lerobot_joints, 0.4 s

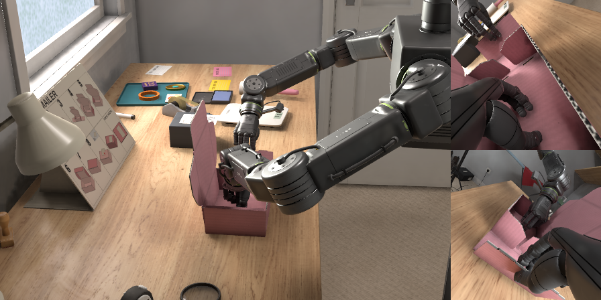R joints 58 56 -81 84 129 -54 -86, 482 -202 810, 1 24 -97, 3 97 24, 0, tips 13 32 104, 20 41 105, 4 43 104, -8 34 53, -17 33 48. L joints 63 32 -91 93 75 -45 -18, 467 27 766, -2 8 -100, -22 97 8, 29, tips 12 -19 104, 20 -60 105, 5 -59 105, -8 -34 56, -18 -33 50. Torso joints 700. Base. Camera 227 1391 1590, 18 -89 -43, -98 -19 -2
{"right_j1.pos": 58.2, "right_j2.pos": 56.0, "right_j3.pos": -80.9, "right_j4.pos": 84.3, "right_j5.pos": 128.9, "right_j6.pos": -54.1, "right_j7.pos": -86.3, "right_grip.pos": 0, "right_thumb_x.pos": 13.0, "right_thumb_y.pos": 31.9, "right_thumb_z.pos": 104.0, "right_index_x.pos": 20.3, "right_index_y.pos": 41.3, "right_index_z.pos": 105.1, "right_middle_x.pos": 4.0, "right_middle_y.pos": 42.8, "right_middle_z.pos": 103.7, "right_ring_x.pos": -8.3, "right_ring_y.pos": 33.9, "right_ring_z.pos": 52.7, "right_little_x.pos": -17.3, "right_little_y.pos": 33.0, "right_little_z.pos": 47.8, "left_j1.pos": 62.6, "left_j2.pos": 32.2, "left_j3.pos": -91.1, "left_j4.pos": 93.0, "left_j5.pos": 75.4, "left_j6.pos": -44.9, "left_j7.pos": -18.4, "left_grip.pos": 36, "left_thumb_x.pos": 12.4, "left_thumb_y.pos": -18.7, "left_thumb_z.pos": 104.1, "left_index_x.pos": 19.9, "left_index_y.pos": -60.4, "left_index_z.pos": 105.0, "left_middle_x.pos": 5.2, "left_middle_y.pos": -59.5, "left_middle_z.pos": 104.9, "left_ring_x.pos": -8.0, "left_ring_y.pos": -34.0, "left_ring_z.pos": 55.6, "left_little_x.pos": -17.5, "left_little_y.pos": -32.7, "left_little_z.pos": 50.1, "t1.pos": 699.5, "forward.pos": 0.0, "left.pos": 0.0, "turn_left.pos": 0.0}

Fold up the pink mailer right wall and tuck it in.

{"right_j1.pos": 58.5, "right_j2.pos": 55.9, "right_j3.pos": -81.0, "right_j4.pos": 84.3, "right_j5.pos": 128.7, "right_j6.pos": -54.1, "right_j7.pos": -85.8, "right_grip.pos": 0, "right_thumb_x.pos": 17.9, "right_thumb_y.pos": 66.4, "right_thumb_z.pos": 85.0, "right_index_x.pos": 13.7, "right_index_y.pos": 22.8, "right_index_z.pos": 95.3, "right_middle_x.pos": 4.1, "right_middle_y.pos": 29.0, "right_middle_z.pos": 95.6, "right_ring_x.pos": -8.3, "right_ring_y.pos": 33.8, "right_ring_z.pos": 49.6, "right_little_x.pos": -17.4, "right_little_y.pos": 33.0, "right_little_z.pos": 45.4, "left_j1.pos": 62.1, "left_j2.pos": 31.4, "left_j3.pos": -92.0, "left_j4.pos": 91.7, "left_j5.pos": 74.6, "left_j6.pos": -45.2, "left_j7.pos": -18.4, "left_grip.pos": 42, "left_thumb_x.pos": 12.4, "left_thumb_y.pos": -18.9, "left_thumb_z.pos": 104.1, "left_index_x.pos": 22.0, "left_index_y.pos": -71.8, "left_index_z.pos": 106.5, "left_middle_x.pos": 5.2, "left_middle_y.pos": -59.4, "left_middle_z.pos": 104.9, "left_ring_x.pos": -8.1, "left_ring_y.pos": -33.9, "left_ring_z.pos": 54.9, "left_little_x.pos": -17.3, "left_little_y.pos": -32.7, "left_little_z.pos": 50.2, "t1.pos": 698.5, "forward.pos": 0.0, "left.pos": 0.1, "turn_left.pos": 0.0}
